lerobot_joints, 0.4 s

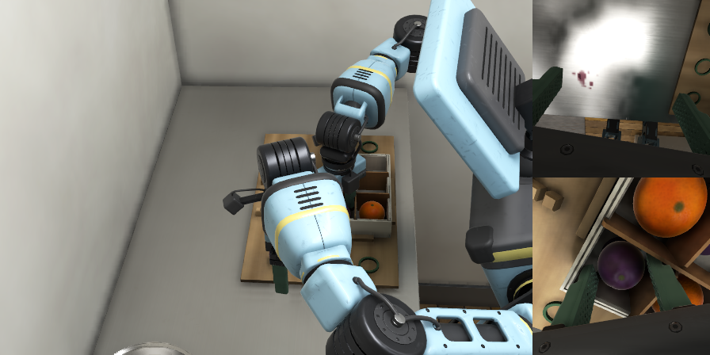R joints 126 39 -102 114 -83 83 -70, 443 -158 963, -1 0 -100, -60 -80 1, 49. L joints 149 37 -100 98 -62 97 -119, 467 174 1158, 0 0 -100, 0 -100 0, 110. Torso joints 426. Base. Camera 249 972 2074, 22 -71 -66, -97 -24 -6
{"right_j1.pos": 126.1, "right_j2.pos": 39.5, "right_j3.pos": -101.7, "right_j4.pos": 114.2, "right_j5.pos": -83.0, "right_j6.pos": 82.9, "right_j7.pos": -69.8, "right_grip.pos": 45, "left_j1.pos": 148.7, "left_j2.pos": 36.6, "left_j3.pos": -99.9, "left_j4.pos": 98.1, "left_j5.pos": -61.5, "left_j6.pos": 97.0, "left_j7.pos": -119.1, "left_grip.pos": 100, "t1.pos": 425.5, "forward.pos": 0.0, "left.pos": 0.0, "turn_left.pos": 0.0}

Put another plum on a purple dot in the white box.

{"right_j1.pos": 126.9, "right_j2.pos": 39.4, "right_j3.pos": -102.2, "right_j4.pos": 114.1, "right_j5.pos": -82.3, "right_j6.pos": 82.6, "right_j7.pos": -70.0, "right_grip.pos": 55, "left_j1.pos": 148.4, "left_j2.pos": 36.6, "left_j3.pos": -100.0, "left_j4.pos": 98.2, "left_j5.pos": -61.6, "left_j6.pos": 96.8, "left_j7.pos": -119.1, "left_grip.pos": 100, "t1.pos": 427.1, "forward.pos": 0.0, "left.pos": 0.0, "turn_left.pos": 0.0}
